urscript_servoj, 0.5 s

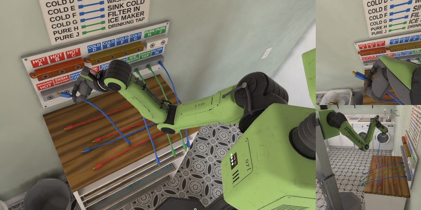R joints 29 13 117 -106 85, 594 -239 1245, 54 40 -74, 35 -91 -24, 0, tips 17 37 107, 19 53 109, 6 46 62, -10 44 55. Torso joints 920. Base. Camera 362 231 1904, -6 -60 -80, -99 -7 13
servoj([0.5126, 0.2315, 2.0383, -1.8450, 1.4850])
rq_move(255)
set_thumb([0.017, 0.037, 0.107])
set_index([0.019, 0.053, 0.109])
set_middle([0.006, 0.046, 0.062])
set_ring([-0.010, 0.044, 0.055])
set_torso([0.920])
set_base([0.000, 0.000, 0.0000])

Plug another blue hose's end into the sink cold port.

servoj([0.6169, 0.2021, 2.0996, -1.9414, 1.5605])
set_thumb([0.019, 0.050, 0.099])
set_index([0.022, 0.040, 0.100])
set_middle([0.006, 0.045, 0.063])
set_ring([-0.010, 0.044, 0.056])
